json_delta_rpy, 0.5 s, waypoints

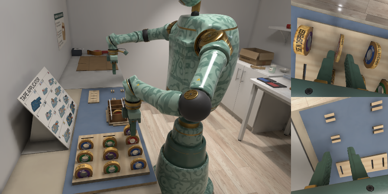R 430 -364 176, -1 -1 -100, -4 100 -1, 30. L 367 236 99, 0 0 -100, -5 100 0, 20. Base. Camera 448 947 602, -17 -89 -43, -99 17 4

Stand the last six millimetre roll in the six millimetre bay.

{"right": {"position": {"x": 0.0, "y": -0.1, "z": -0.1}}, "left": {"position": {"x": 1.0, "y": 0.3, "z": -13.5}, "rotation": {"roll": -0.2, "pitch": 0.5, "yaw": -0.5}}, "base": {"forward": 0.1, "left": 0.0, "turn_left": 0.0}}
